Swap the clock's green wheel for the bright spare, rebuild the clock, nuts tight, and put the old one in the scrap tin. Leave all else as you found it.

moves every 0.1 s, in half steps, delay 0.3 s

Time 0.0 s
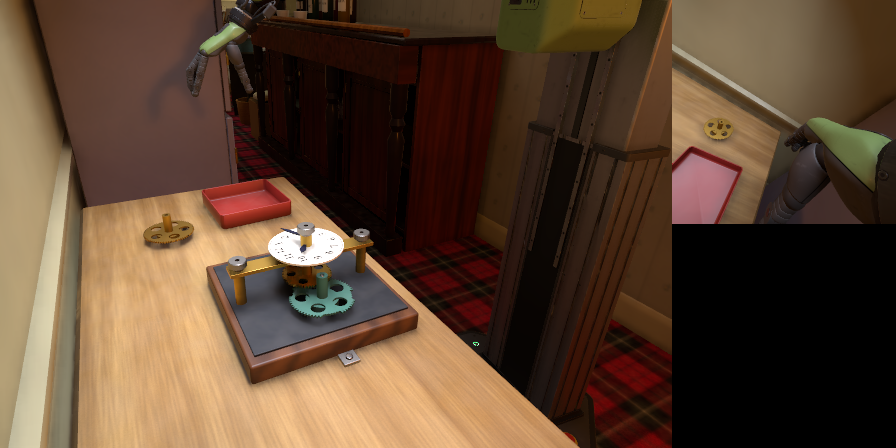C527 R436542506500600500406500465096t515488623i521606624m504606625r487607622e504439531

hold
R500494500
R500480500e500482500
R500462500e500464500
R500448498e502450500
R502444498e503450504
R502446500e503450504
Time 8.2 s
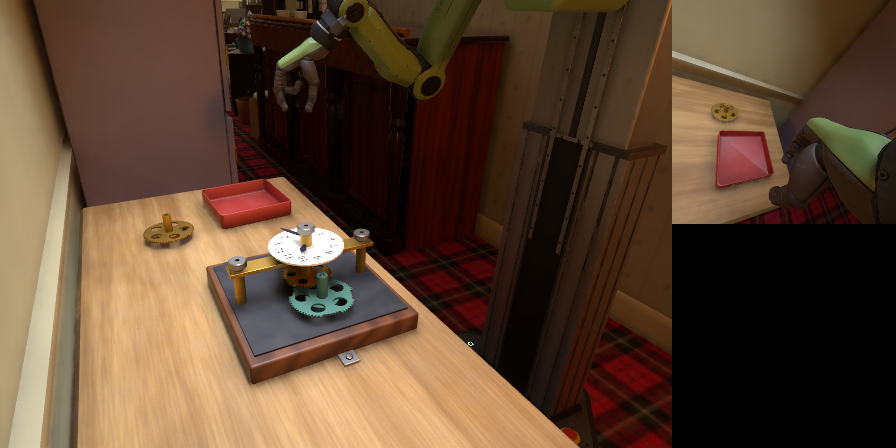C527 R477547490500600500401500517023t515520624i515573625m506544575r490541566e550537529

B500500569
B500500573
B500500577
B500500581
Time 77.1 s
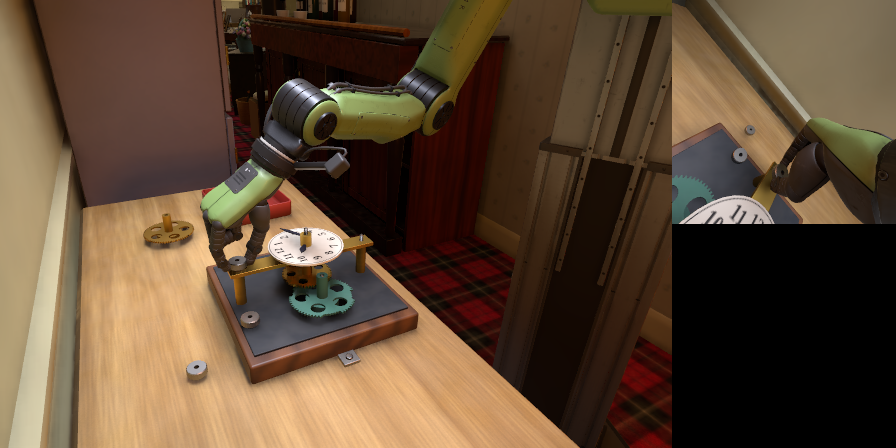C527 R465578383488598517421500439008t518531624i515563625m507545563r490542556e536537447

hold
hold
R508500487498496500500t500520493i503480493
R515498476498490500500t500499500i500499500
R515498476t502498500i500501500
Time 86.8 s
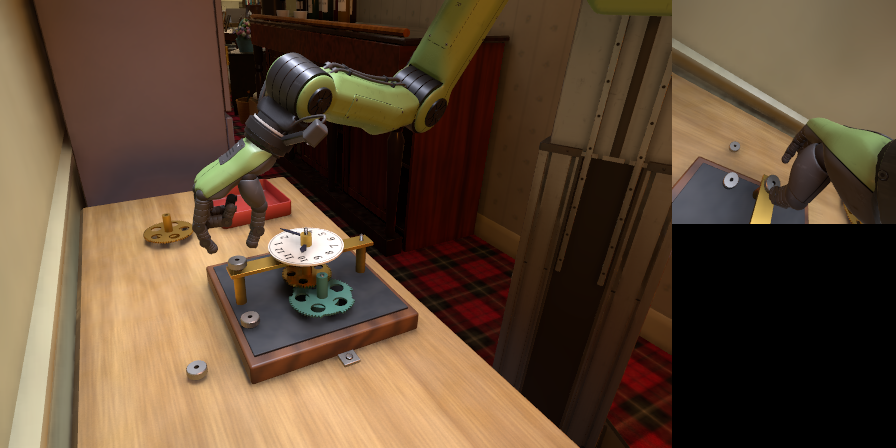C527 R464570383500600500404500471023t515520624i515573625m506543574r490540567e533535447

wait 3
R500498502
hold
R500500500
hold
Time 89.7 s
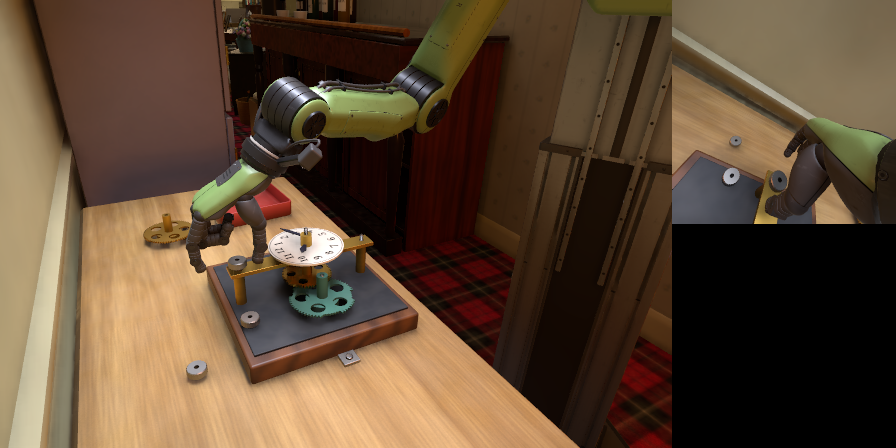C527 R462577383500600500405500469041t515508624i515585625m506543574r490540567e534536446

R478500495500504500500
R477500505500506500500
R480498516500508500500
R478498515500508500500t499507500
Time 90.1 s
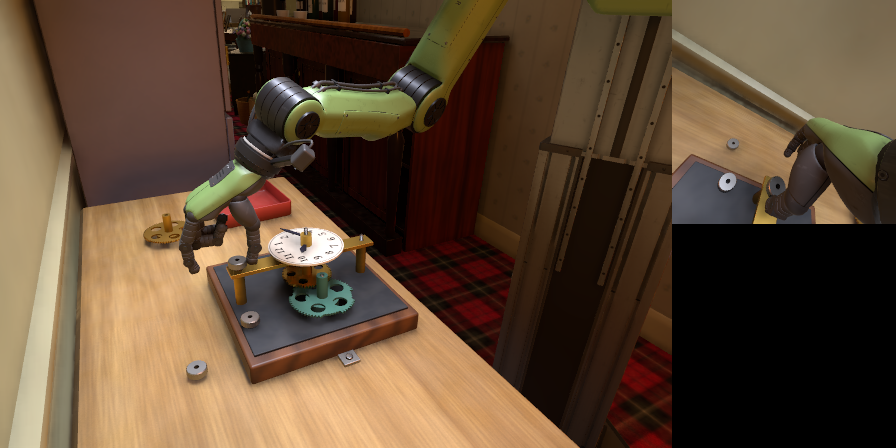C527 R459577382500600500405500470043t515507624i515585625m506543574r490540567e532535445

R475500509500506502500t499508500
R476500497t500510500
R482498486500500500500t502510501
R489498476500496500500t504509501
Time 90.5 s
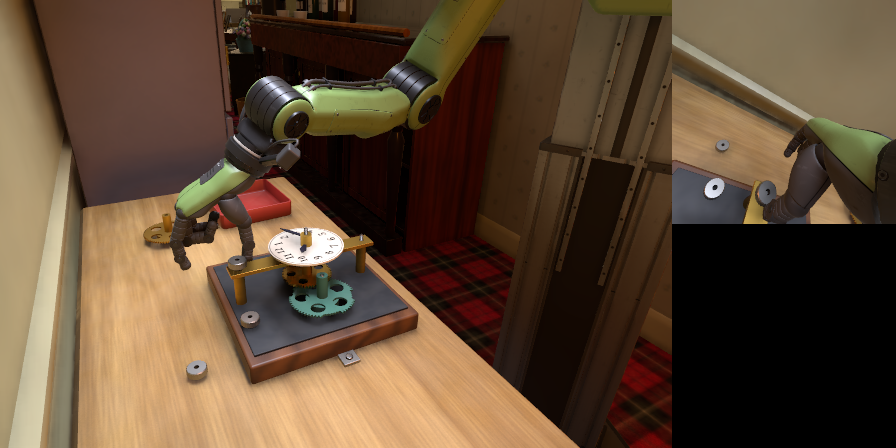C527 R456577384501600500403501475047t514502624i515585625m506543574r490540567e530533445

R496498471500492502500t507508501
R506498470498492500500t510504501
R515498474498492500500t511500501
R522500483500494500500t509495501
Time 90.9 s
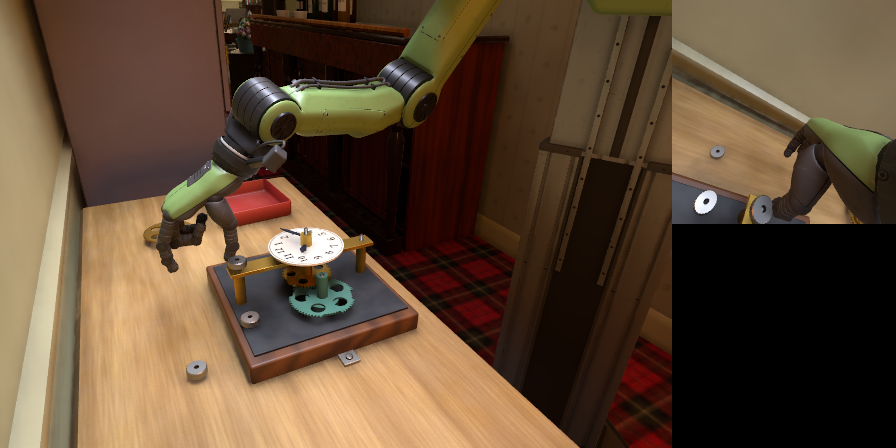C527 R452578382500600501404501473038t508512624i515585625m506543574r490540567e528532442

R525502495500494500500t506492500
R521502507t502492500
R516500514500502500500t497493499
R507500523500506500500t494493500
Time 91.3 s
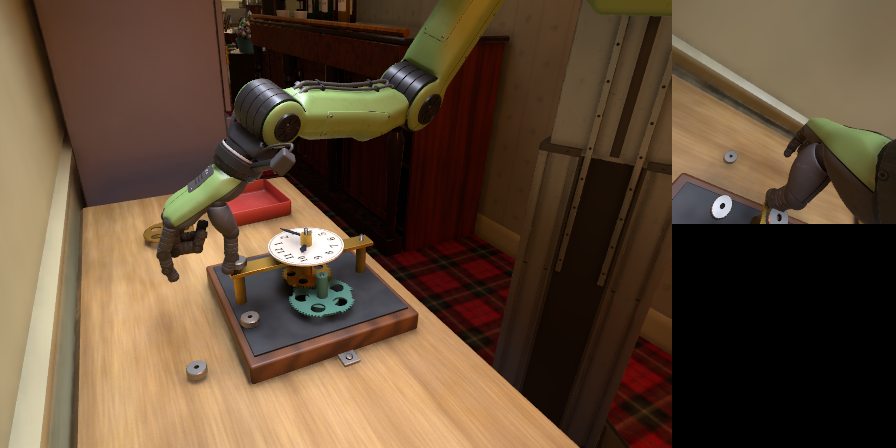C527 R455577377500600500405500468035t519515625i515585625m506543574r490540567e529532439

R501500526500508500500t493495500
R492500529502508500500t491497500
R487502527502508500500t489501499
R480500518500508500500t490505499
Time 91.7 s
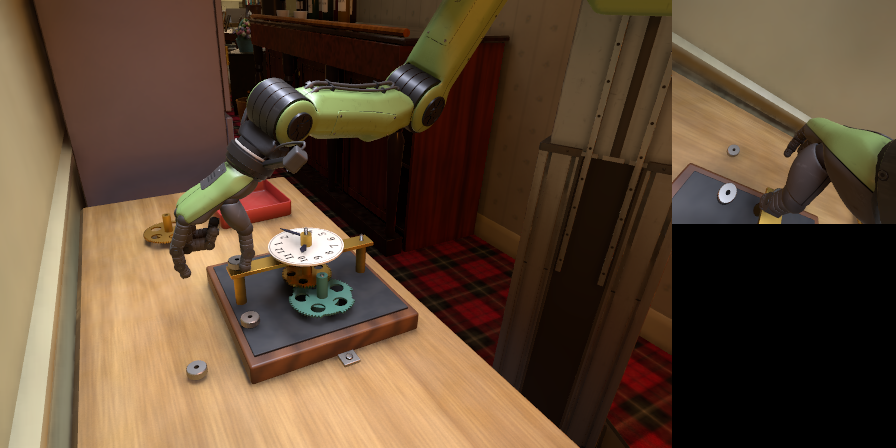C527 R458577380500600500405500470043t523507624i515585625m506543574r490540567e531534442

R477500507500506500500t493508500
R479498493t498506500
R486500484500498500500t501505500
R493498477500494500500t504502500
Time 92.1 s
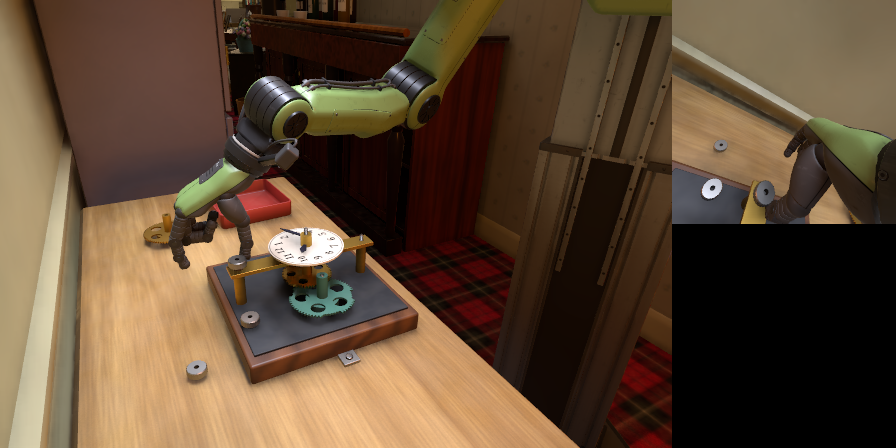C527 R455577385500600500403500476045t511504623i515585625m506543574r490540567e530533445

R499500474500492500500t506501501
R506500472498492502500t509500501
R514498472498492502500t512499502
R523500479498494500500t516498502
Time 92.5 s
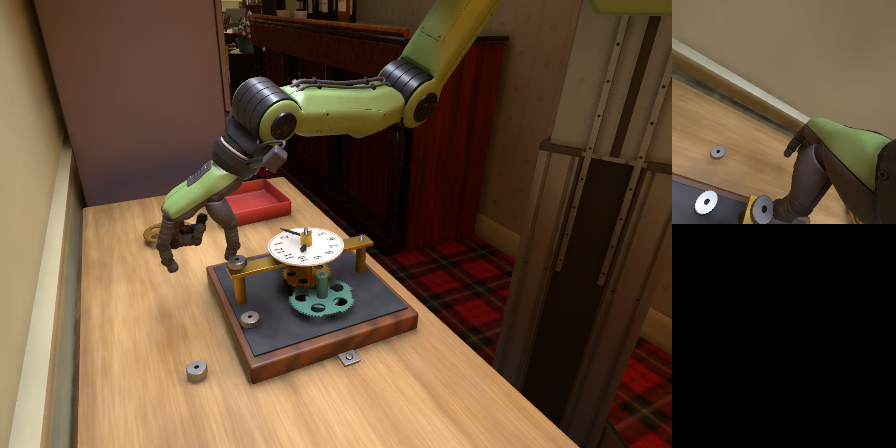C527 R452577382501600501404501473040t506510623i515585625m506543574r490540567e528532442

R526500487500496498500t518493502
R526502505t515487501
R520500519500502500500t508488500
R509500525498506502500t499496500
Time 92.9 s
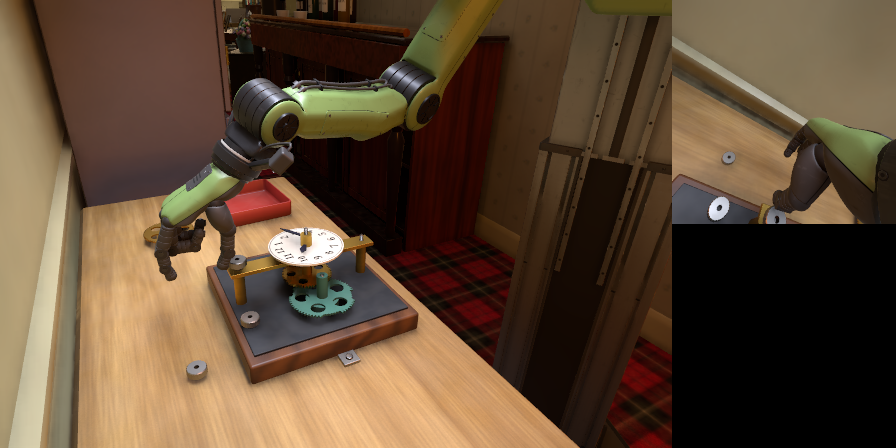C527 R454577377500600500405500467032t514518624i515585625m506543574r490540567e529532439

R500502528500508500500t493500499
R492500527500510500500t492502499
R487500525502510500500t490504499
R480500518500508500500t490507500
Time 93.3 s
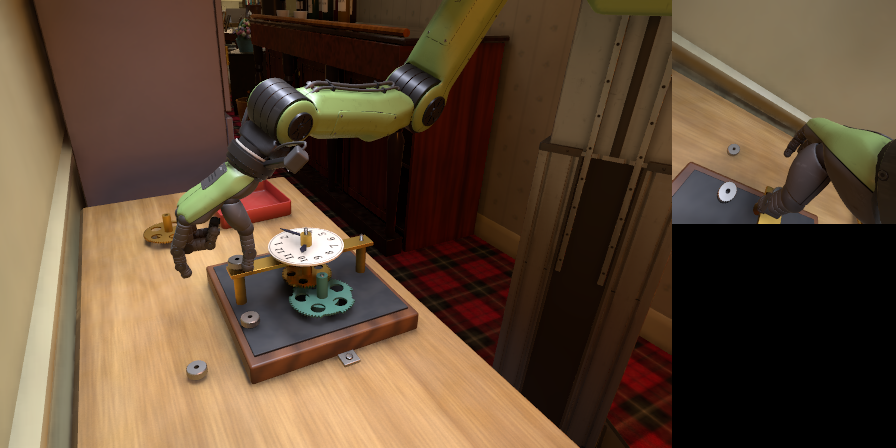C527 R458577380500600500405500469044t523505625i515585625m506543574r490540567e531534442

R475498509500506500500t492509500
R474498495t496510500
R482500484500498500500
R493500475500494500500t501505500
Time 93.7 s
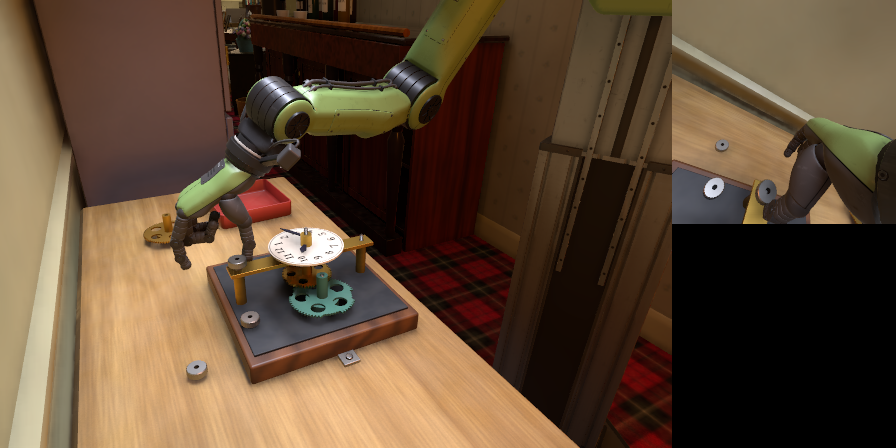C527 R456577385500600500403500476046t513503624i515585625m506543574r490540567e530534445

R501498474500492500500t504502501
R508498473500490500500t507500501
R513500473500490500500t510496502
R521502480500492500500t511493501
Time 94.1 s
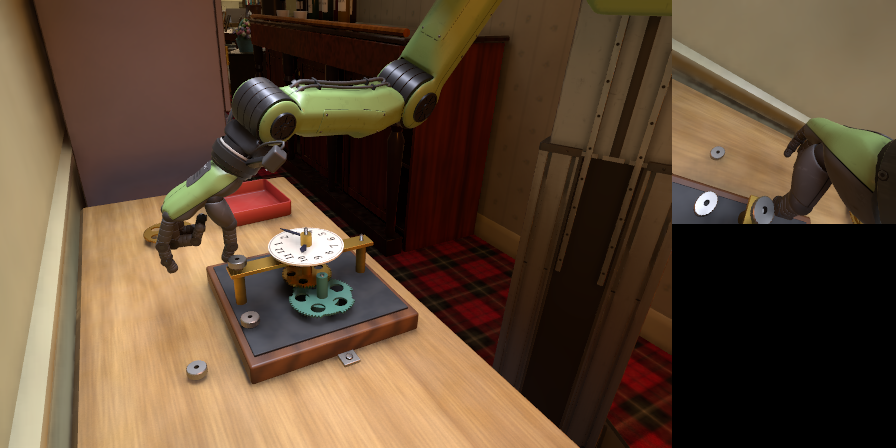C527 R452578382501600500404501474036t506513623i515585625m506543574r490540567e528532442

R525502493t511489501
R523502507t507487500
R520502517t503488500
R511502524500504500500t499490500
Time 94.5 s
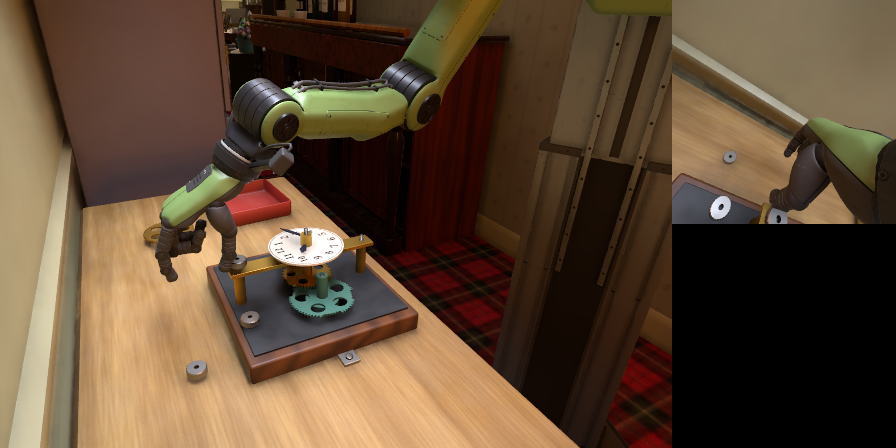C527 R455577376500600500405500467032t515517624i515585625m506543574r490540567e529532438

R502500529500508500500t497494500
R492500529500510500500t495497500
R487500525500510500500t493501500
R482500516500508500500t494505500
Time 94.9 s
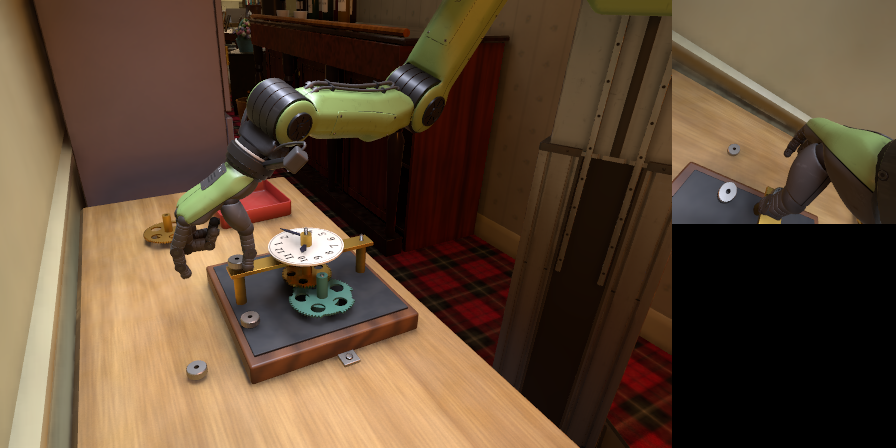C527 R458577380500600500405500469045t523504624i515585625m506543574r490540567e531534442

R479500509500506500500t495507500
R483500510500506500500t497508500
R490500513500506500500t499509500
R511500507500500500500t501508500
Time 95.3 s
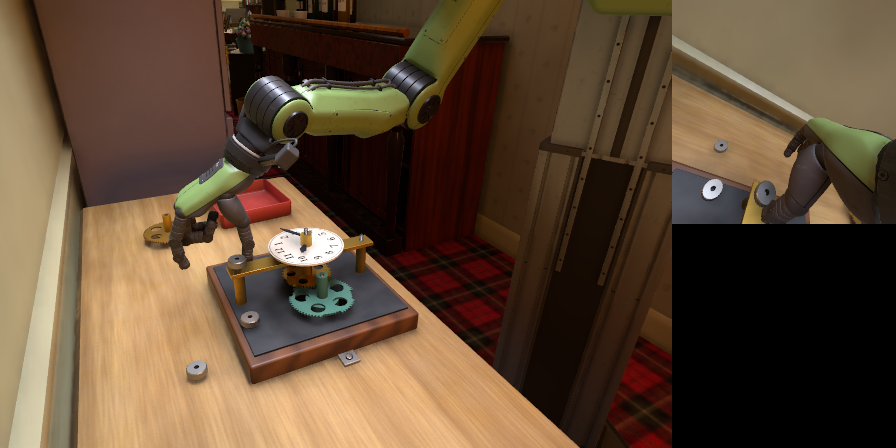C527 R455577385500600500403500475049t515500624i515585625m506543574r490540567e530533445

R530500500500494500500t502502500
R536500484500488500500
R532498472500486500500t501498500
R519500476500490500500
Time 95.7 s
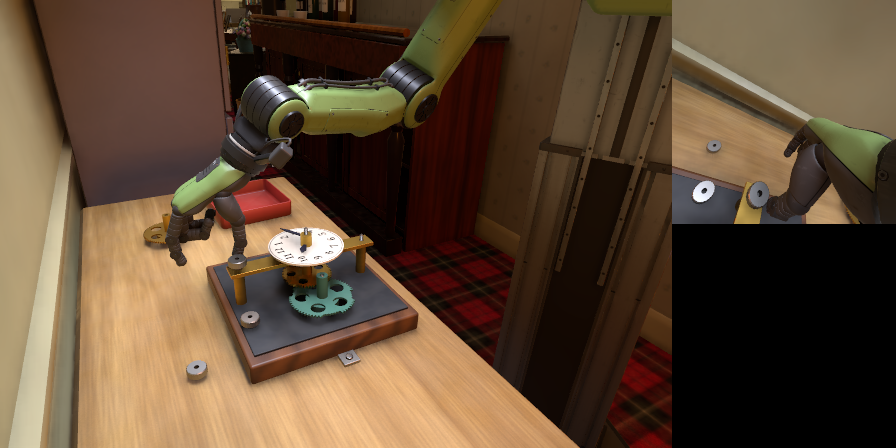C527 R455578386500600500403500477040t513510624i515585625m506543574r490540567e529533446

hold
hold
hold
R490500497
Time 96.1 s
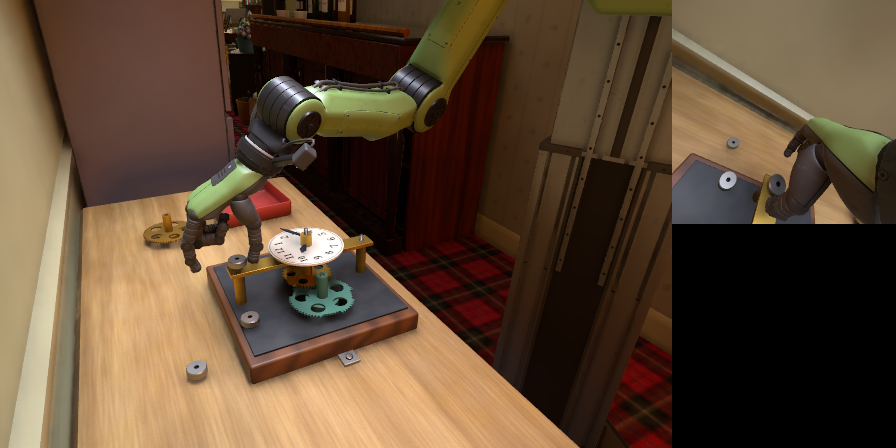C527 R460577382500600500405500470041t515508624i515585625m506543574r490540567e533535446

R480500495500502500500
R477500503500506500500
R480498514500510500500
R478498517500508500500t500507501
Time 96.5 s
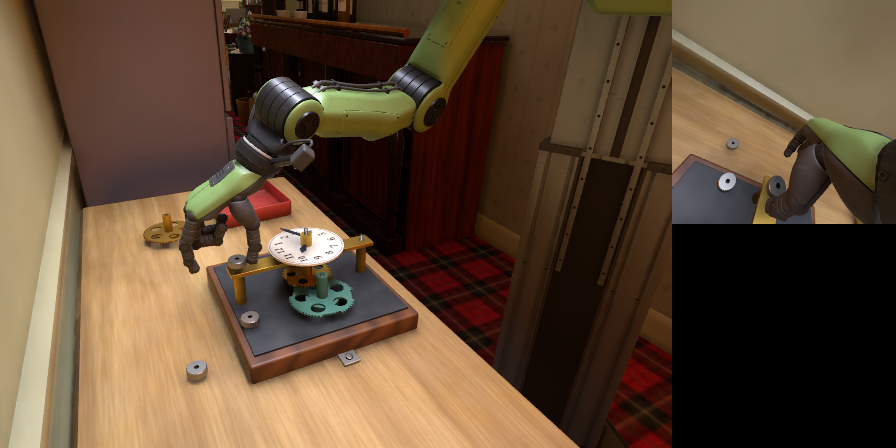C527 R459577382500600500405500470043t514507624i515585625m506543574r490540567e532535445

R474498511500506502500t500509501
R476500497t500510501
R482500486500500500500t502510500
R489498476500496500500t504509500
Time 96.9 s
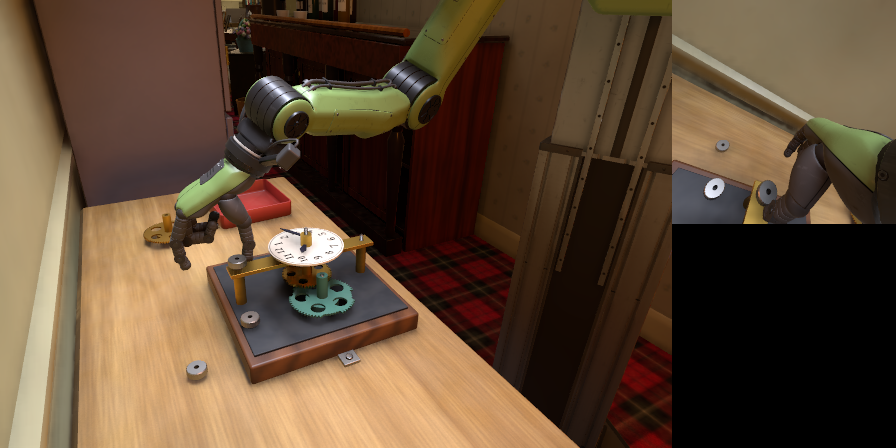C527 R456577384501600501403501475048t514502624i515585625m506543574r490540567e530534445

R496498471500494502500t507508500
R504498470498492502500t510505501
R513498473498492500500t512500501
R520500482500494500500t511495501
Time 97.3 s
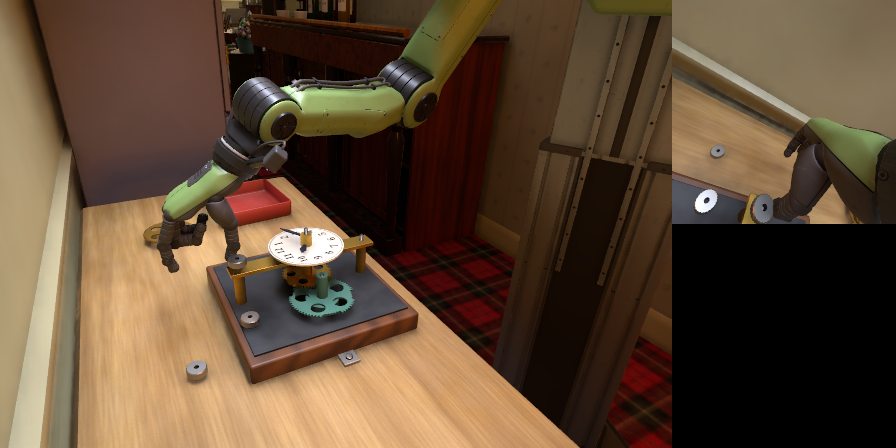C527 R452578382501600501404501473038t507511623i515585625m506543574r490540567e528532442

R523500495500494500500t506492500
R519500506500498500500t499494500
R516500514t495495500
R507500521500504500500t494497500
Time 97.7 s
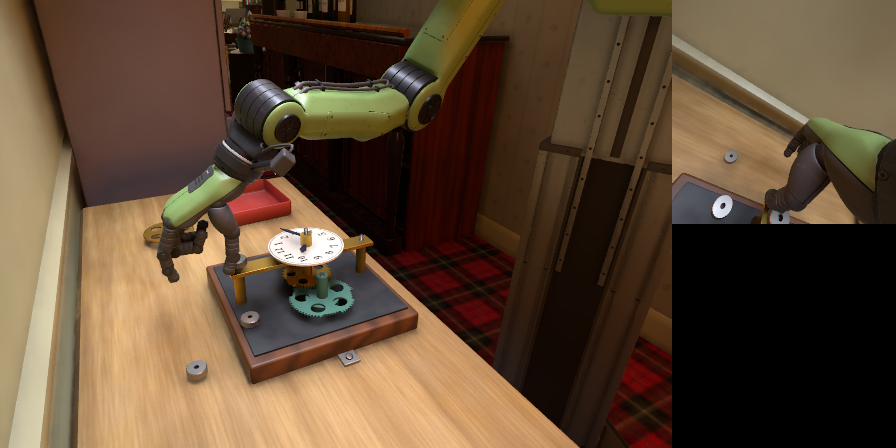C527 R455577377500600500405500468035t520514624i515585625m506543574r490540567e529532439

R503500527500508500500t492497500
R492500529500510500500t491500500
R485500526500508500500t492504500
R478502517500508500500t496506500
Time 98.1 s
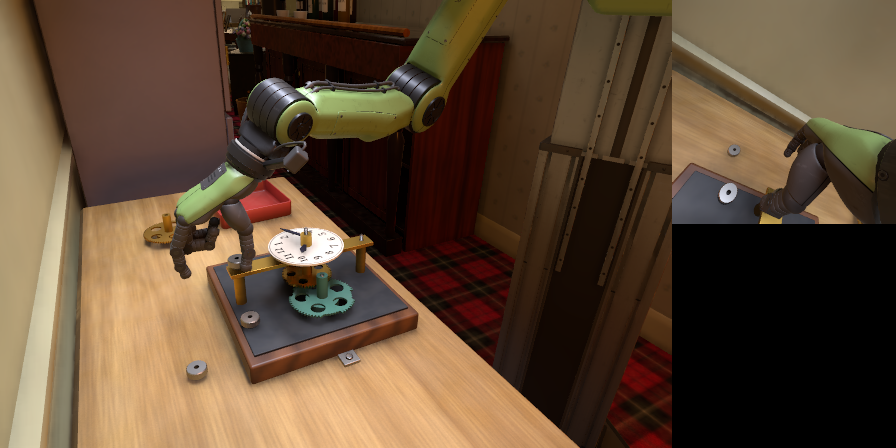C527 R458577380500600500405500469044t521505624i515585625m506543574r490540567e531534442

R477500505500506500500t499506500
R481498494t501504500
R485498488500498500500t502504500
R492500481500496500500t504503500
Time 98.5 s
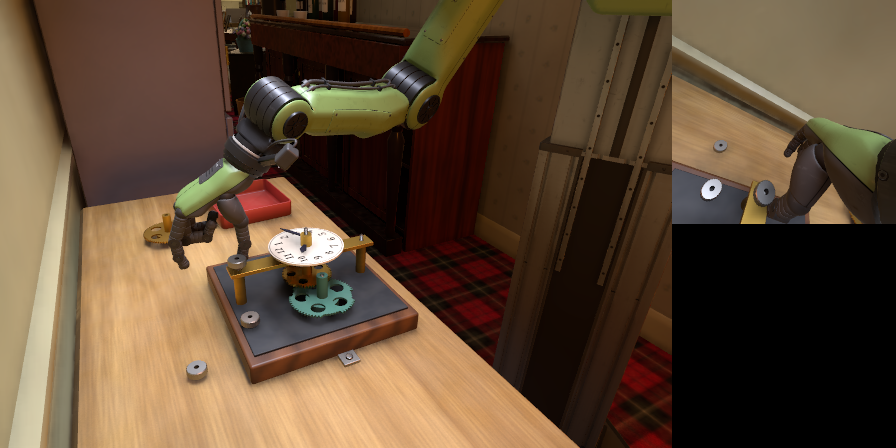C527 R455578385500600500403500476043t511507624i515585625m506543574r490540567e530533445

R497500475500494500500t505501500
R506500472500492500500t507499500
R513498473500490500500t509495501
R522500483500492500500t506492501
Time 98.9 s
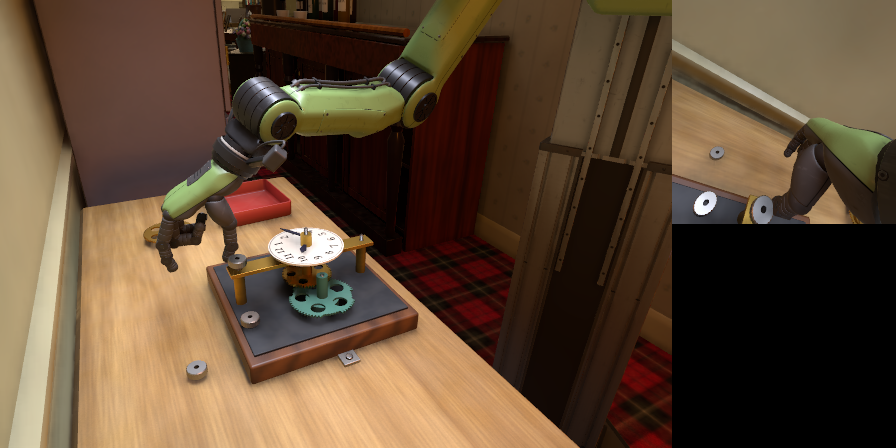C527 R452577382500600500403500474036t508513624i515585625m506543574r490540567e528532442

R525500493500494500500t503491501
R521502507t500491500
R518502514t498493500
R509500521500504500500t496496499
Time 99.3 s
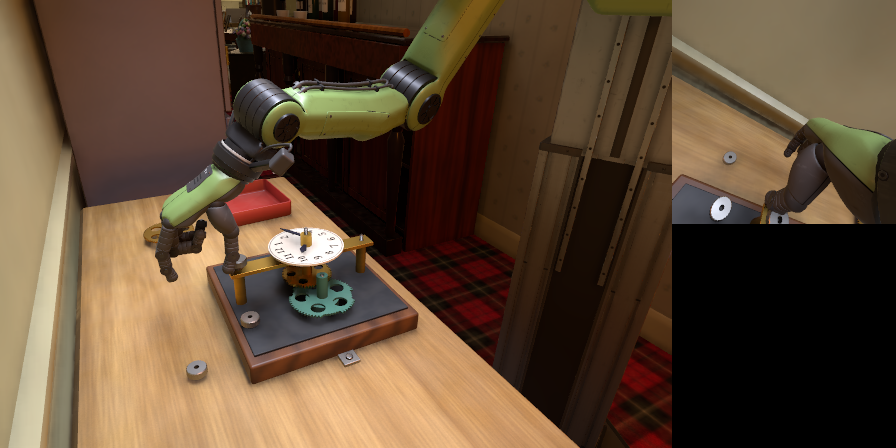C527 R455577376500600500405500468037t519512624i515585625m506543574r490540567e529532439

R503502527500508500500t495499500
R495500526500510500500t494501500
R487500525500508500500t494505500
R482500516500508500500t496507500
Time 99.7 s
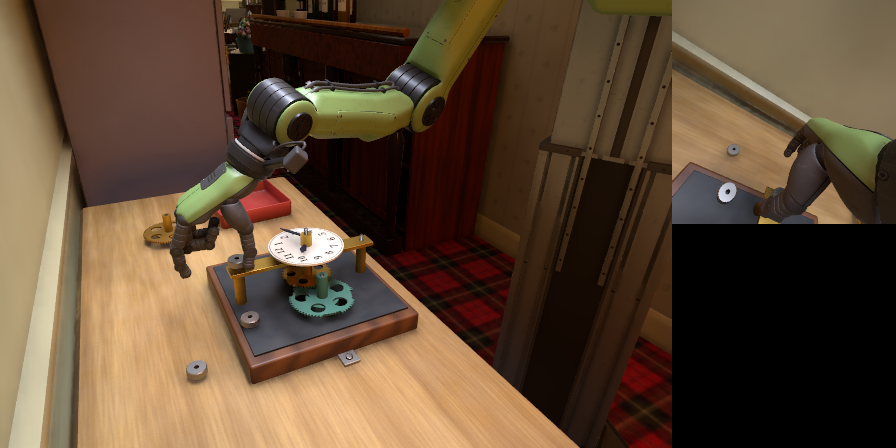C527 R458577380500600500405500469047t520502624i515585625m506543574r490540567e531534442

R479500507500506500500t499507500
R480498495t501506500
R483500488500500500500t503506500
R490500481500496500500
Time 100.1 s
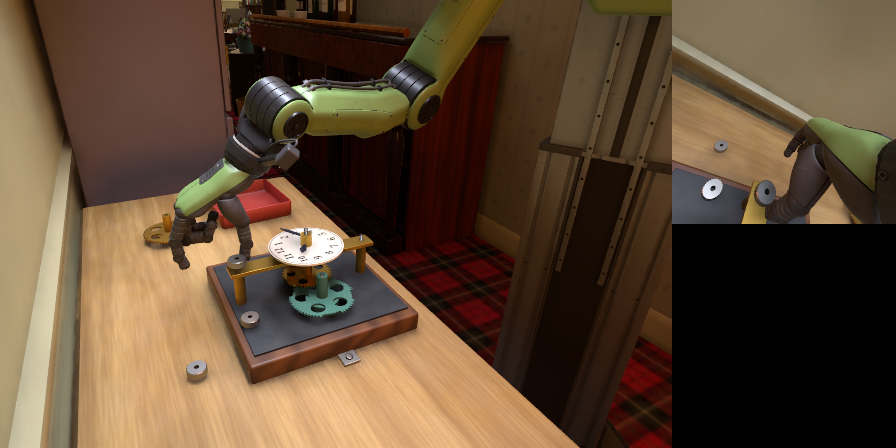C527 R455577384500600500403500475045t512504624i515585625m506543574r490540567e530534445

R497500473500494500500t505503501
R506500472500492500500t507500501
R513498473500492500500t509496501
R522500483500492500500t507493501
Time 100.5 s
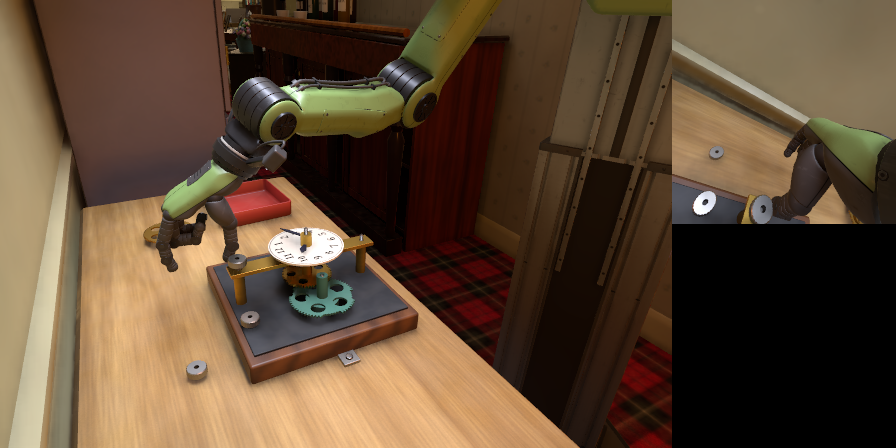C527 R452577382500600500403500474037t509513623i515585625m506543574r490540567e528532442

R525502491500494500500t504491500
R522502503t500491500
R517500510
R510500519500504500500t496495500
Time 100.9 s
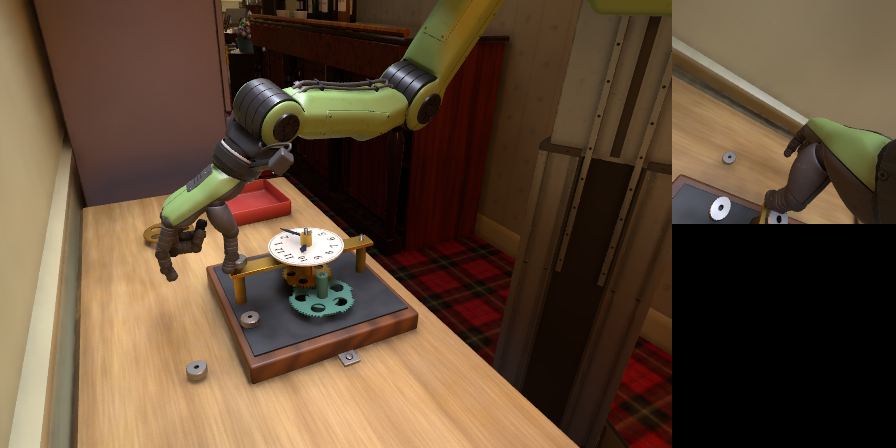C527 R455577377500600500405500468036t519513625i515585625m506543574r490540567e529532439

R505502527500506500500t495498499
R496500528500508500500t494500499
R489500525500508500500t494504500
R482500518500508500500t496505500
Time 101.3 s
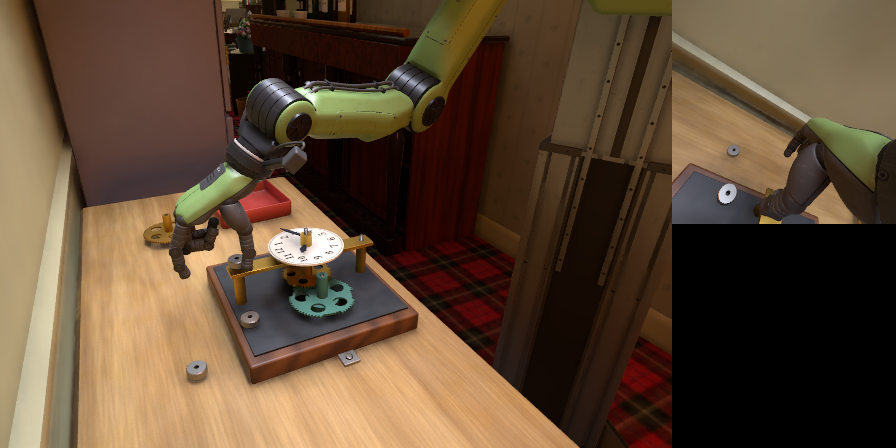C527 R458577380500600500405500469046t521503624i515585625m506543574r490540567e531534442

R477500507500506500500t499506500
R478498497500504500500t501506500
R483498488t503506501
R490498481500496500500t505505501
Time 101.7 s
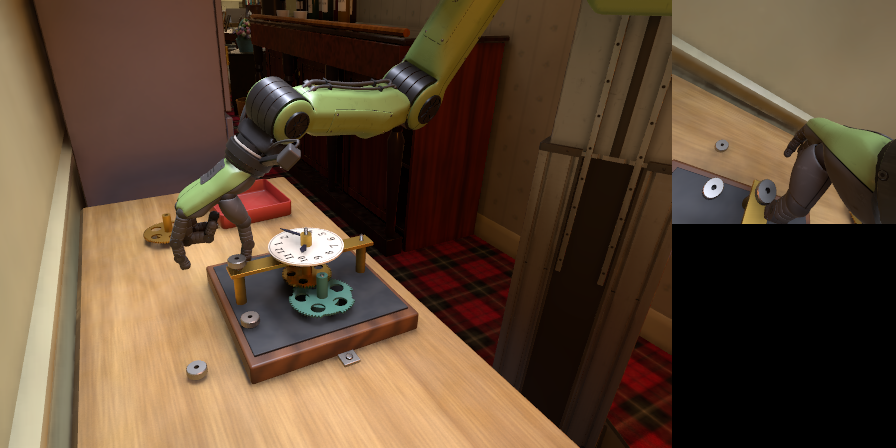C527 R455578385500600500403500475046t513504624i515585625m506543574r490540567e530534445

R495498473500494500500t507504501
R504500470500492500500t509502501
R514500472500492500500t510497501
R523500481500492500500t505493500
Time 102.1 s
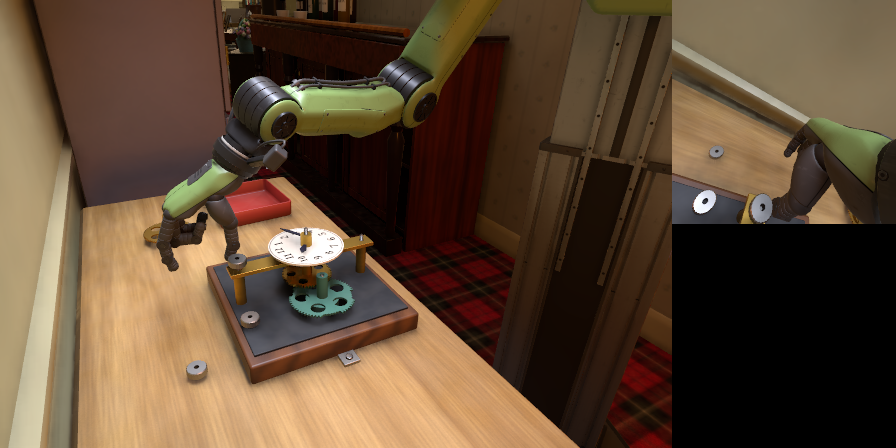C527 R452577382500600500403500474038t509511624i515585625m506543574r490540567e528532442

R523500491500494500500t501492500
R522502503t499493500
R517502510t498494500
R512500520500504500500t496495500
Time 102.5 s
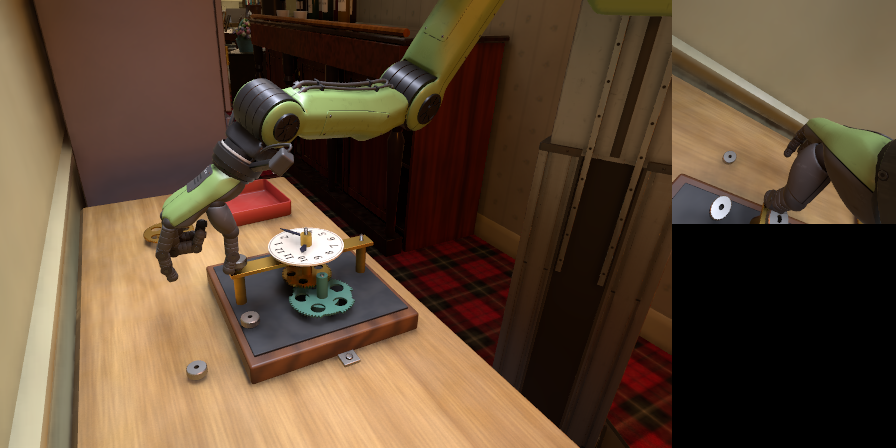C527 R455577377500600500405500468037t519513625i515585625m506543574r490540567e529532439

R505500525500506500500
R496500528500508500500t494499499
R491500527500508500500t495503500
R497500522500506500500t496505500
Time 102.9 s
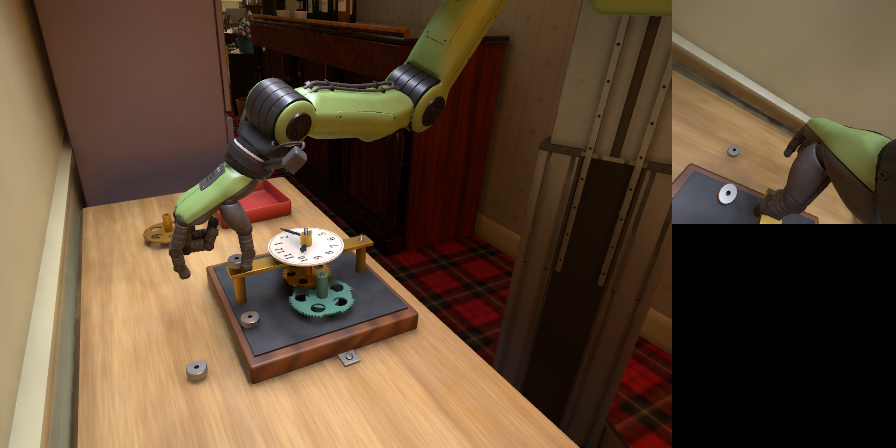C527 R458577379500600500405500469045t520504625i515585625m506543574r490540567e531534441

R508500513t499506500
R517500496500496500500t500505500
R518500482500492500500
R512500483500492500500t500501500
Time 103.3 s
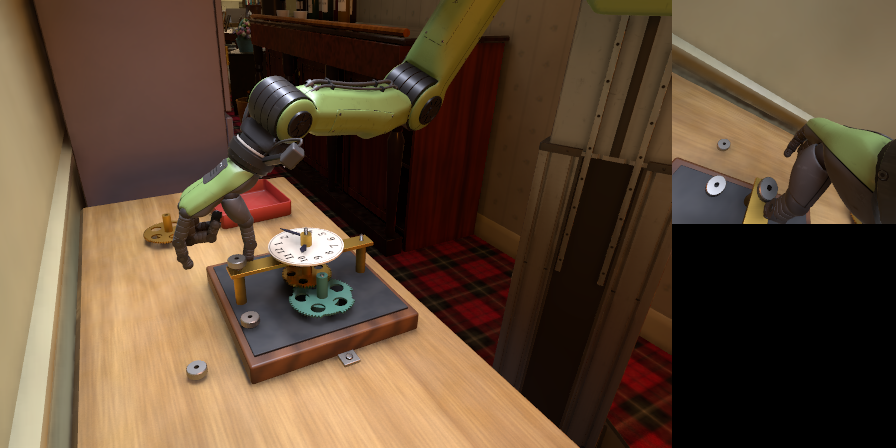C527 R457577385500600500403500474045t515505624i515585625m506543574r490540567e531534446

R505500491
R502500498
hold
R498500500
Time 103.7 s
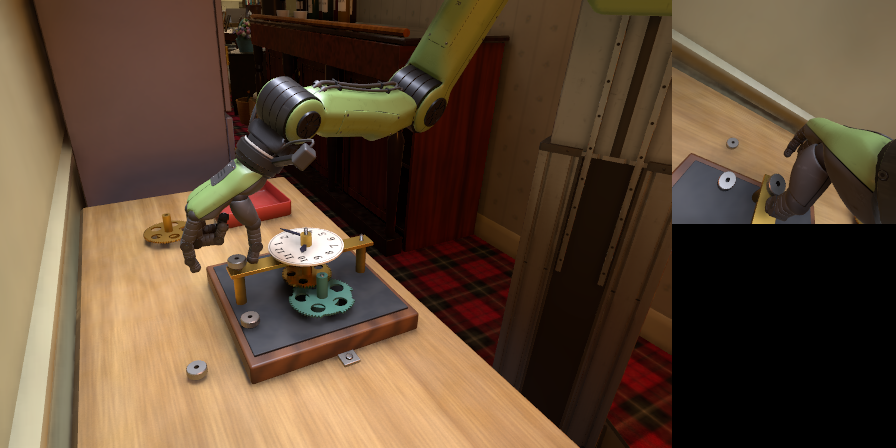C527 R460577382500600500405500470041t515508624i515585625m506543574r490540567e533535446

R490500497500502500500
R480500495
R479500503500506500500
R480498514500508500500
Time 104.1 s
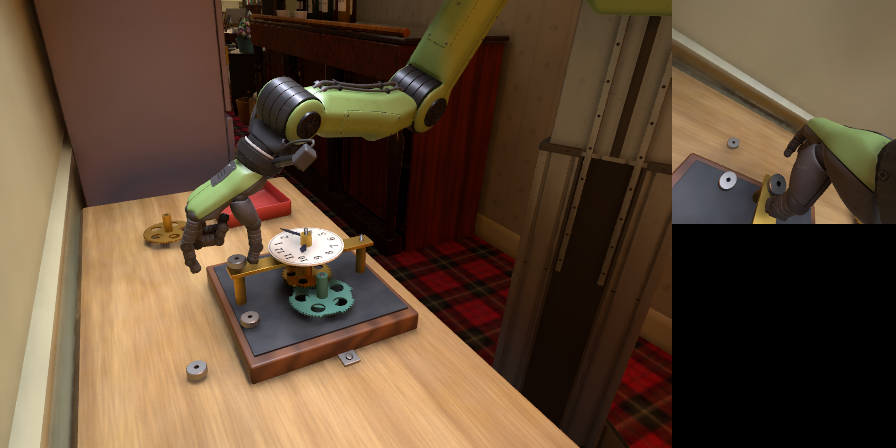C527 R460577382500600500405500470041t515508624i515585625m506543574r490540567e533535445

R480498516500508500500t501506501
R479498509500506500500t502507501
R480498499t503508501
R481500490
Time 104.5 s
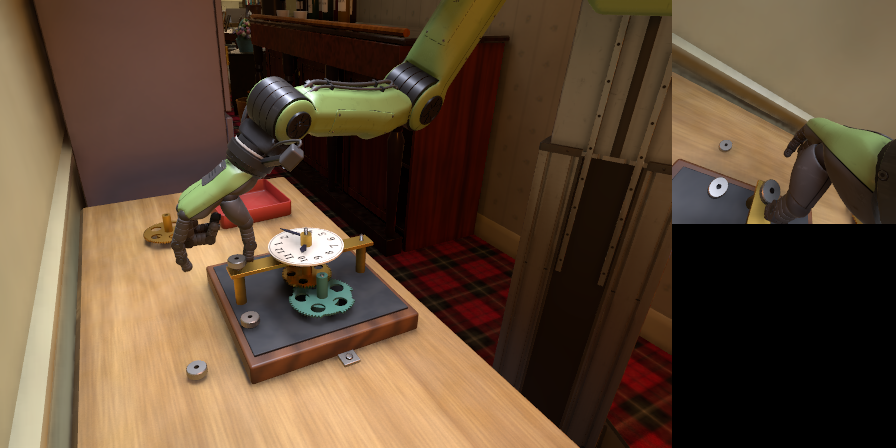C527 R457577384501600500403501474046t513503624i515585625m506543574r490540567e531534444

R486498480498498502500t506506500
R495498477498494502500t506503500
R503498474500492500500
R509500475500492500500t508495500
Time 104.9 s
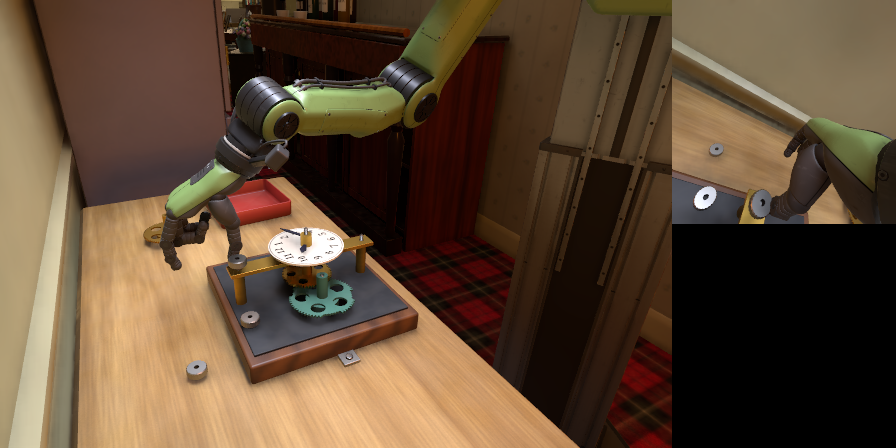C527 R453578383501600500403501475039t511510624i515585625m506543574r490540567e528532443

R517500480500492500500t505492500
R522500489500494500500t502492500
R520500499500496500500t499491500
R518500504500498500500t497494500
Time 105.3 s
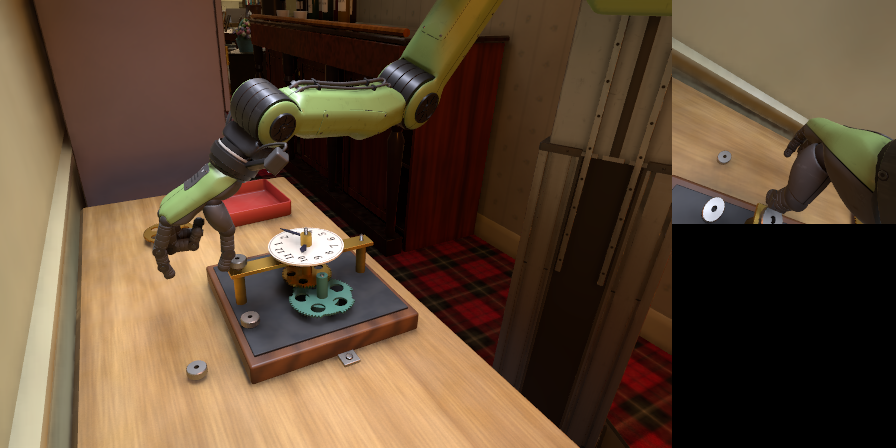C527 R453577378500600500405500470034t518515624i515585625m506543574r490540567e528532439

R515500512500500500500t496495500
R512502518500502500500t494497500
R515500512t494499500
R520500505500498500500t494502500
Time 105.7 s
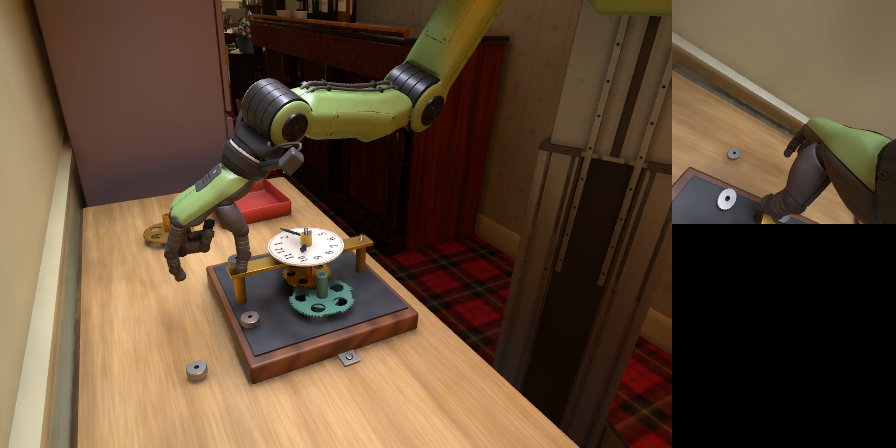C527 R457577378500600500405500467043t520506624i515585625m506543574r490540567e530533440

R515500508500500500500t496504500
R504500515500504500500t500504500
R498500514
hold
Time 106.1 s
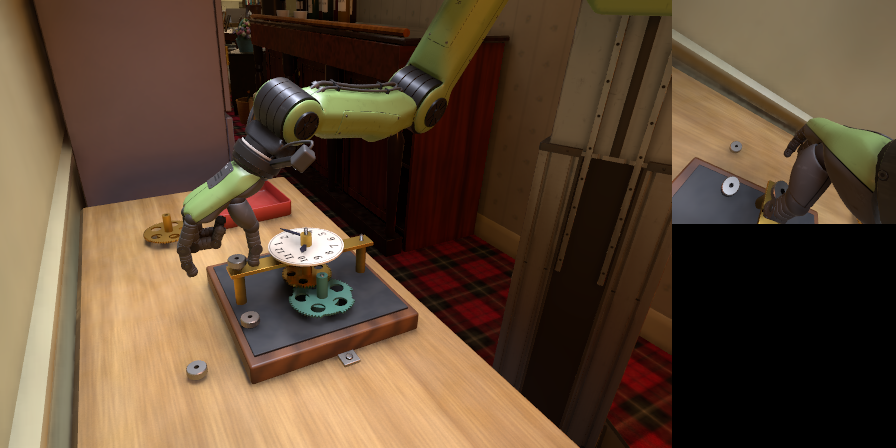C527 R460577380500600500405500468045t514504624i515585625m506543574r490540567e532535443

hold
R500498498
R502498498t500504500i500495500
R510498501t500512500i500489500
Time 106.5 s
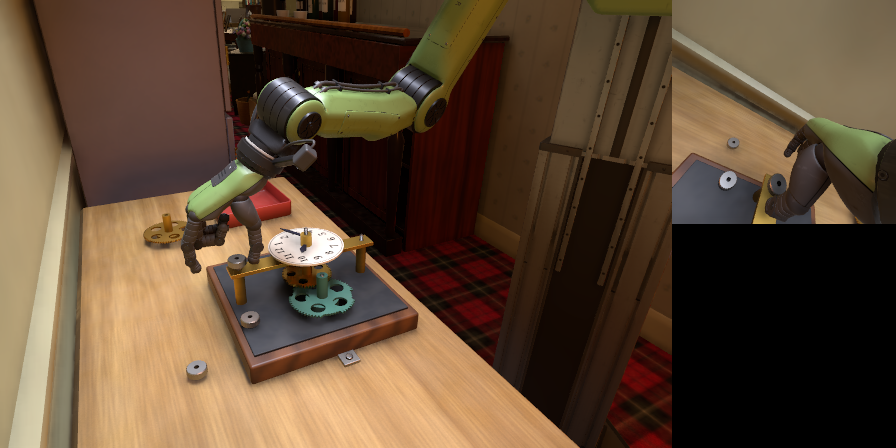C527 R460578382500600500405500470042t515508624i515585625m506543574r490540567e533535446

R516500504t501509500i501490500m500500499r500500499
R519498506500498500500t500501500i500498500m500501500
R519498506t500502500i500498500m500500501
Rt500502500m500500501
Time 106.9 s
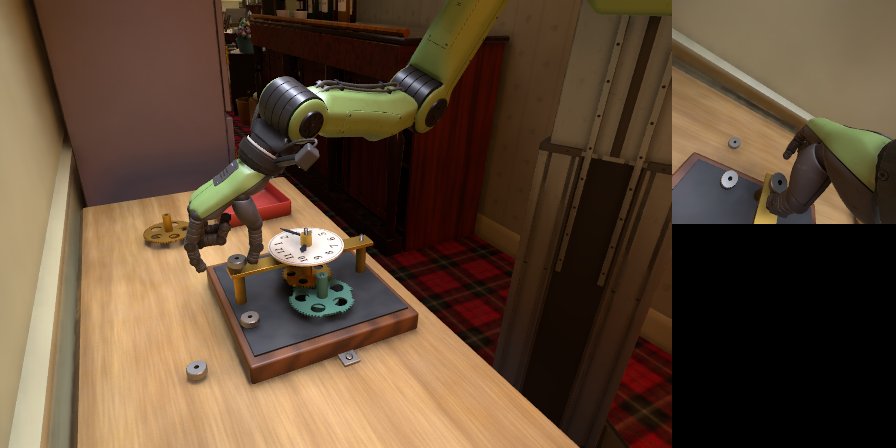C527 R461577382500600500405500469032t515514624i515578625m506543574r490540567e533535446

R504500501i500497500
Rt501507499i501493499m500500499
Rt501521495i502479495m500500497r500500498
Rt500506499i500495499m500500499r499500500
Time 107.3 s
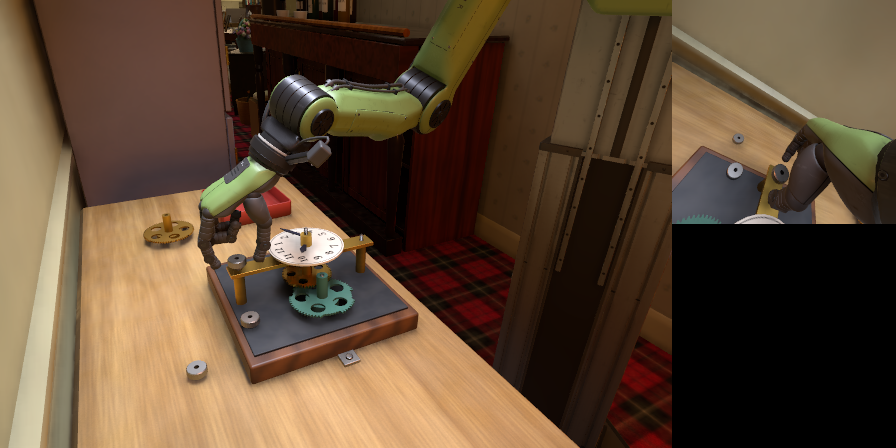C527 R464577384500600500405500469027t515517624i515575625m506544575r490540566e535536448

Rt500495501i499506501m500500501r500500501
R502500498t500490502i499512502
hold
Rt500498501i500502501
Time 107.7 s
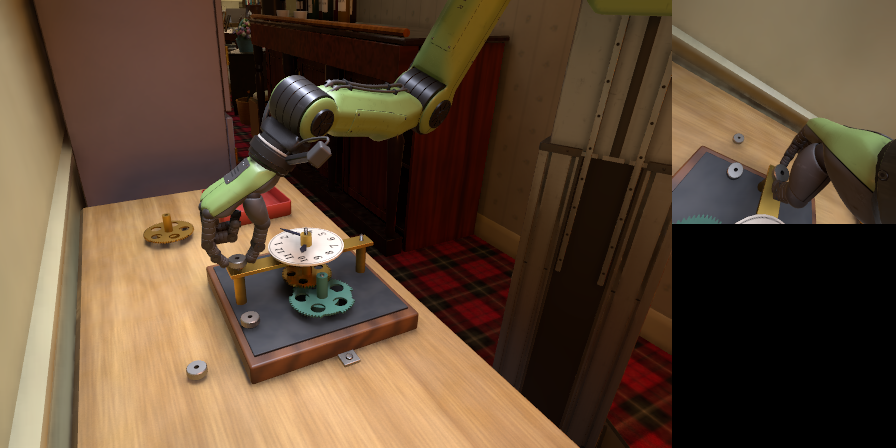C527 R464577384500600500405500469012t515527623i516565623m506544573r490540565e535536448

R500500500
Rt500501500
Rt500506500i500496500
Rt500507500i500494500
Rt500505500i500494500
Rt500505500i500494500
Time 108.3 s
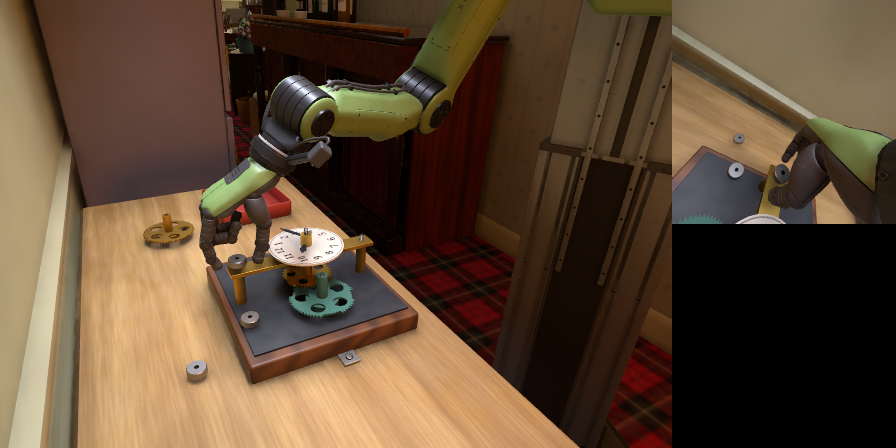C527 R465577383500600500405500469025t515519625i515574626m506544574r490540566e535536448

Rt500505500i500494500
Ri500494500
Rt500505500i500493500
Rt500503499i500495499
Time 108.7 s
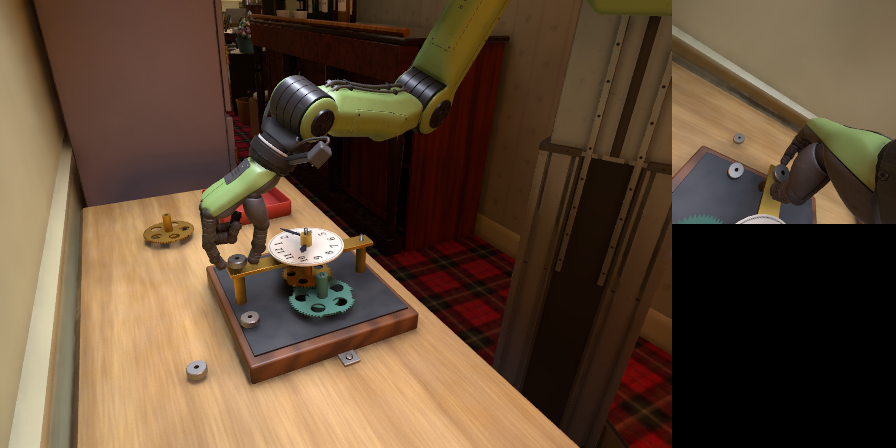C527 R465577383500600500405500469015t515526625i516568626m506544574r490540566e535536448

Rt500509497i501491497m500500498r500500498
Rt501514496i502486495m500500497r500500497
Rt501515495i502485495
Rt501516495i502485495m500500497r500500497
